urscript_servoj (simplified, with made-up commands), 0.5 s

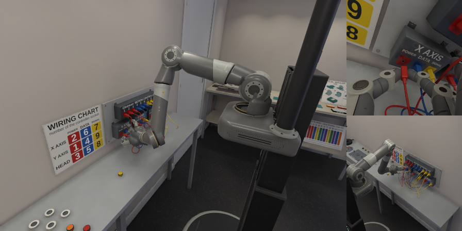R joints 2 74 23 111 58 -98 72, 693 71 947, 89 -29 -36, -11 -89 45, 6, tips 0 -16 175, 30 95 176, 0 13 177, -30 96 176. Torso joints 951. Base. Camera 68 831 1523, 36 -84 -41, -91 -42 6
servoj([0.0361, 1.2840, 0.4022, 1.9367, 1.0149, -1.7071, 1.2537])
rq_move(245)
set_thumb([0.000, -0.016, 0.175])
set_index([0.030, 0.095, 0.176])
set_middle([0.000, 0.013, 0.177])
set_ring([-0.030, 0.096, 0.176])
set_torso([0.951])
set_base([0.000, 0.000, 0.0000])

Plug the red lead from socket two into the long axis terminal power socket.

servoj([0.0272, 1.3038, 0.3960, 1.8892, 1.0129, -1.7063, 1.2534])
rq_move(255)
set_thumb([0.000, 0.012, 0.159])
set_middle([0.000, -0.030, 0.150])
